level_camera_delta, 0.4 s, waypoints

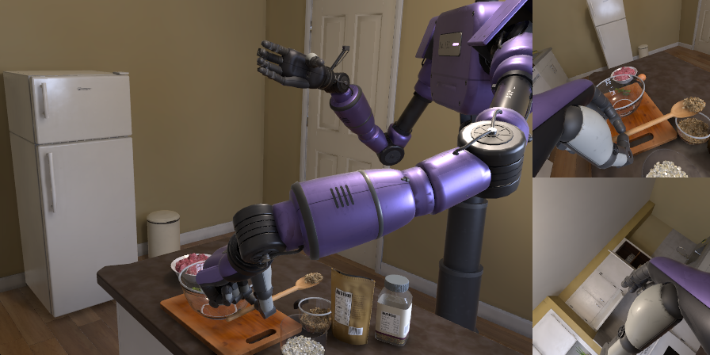R 90 12 1764, -18 -15 -97, -95 -24 22, 168, tips 26 -19 216, 37 182 218, 7 183 219, -22 184 213, -49 181 180. L -13 577 1048, 25 93 27, 66 5 -75, 0, tips 29 -66 196, 32 -94 198, 11 -78 115, -17 -74 103, -36 -67 95. Camera 702, 0 25 97, 100 -2 0

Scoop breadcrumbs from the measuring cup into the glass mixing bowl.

R500500500t500500500 L466476500500491499501t502485493i503513493m500500500r500500499l501500500
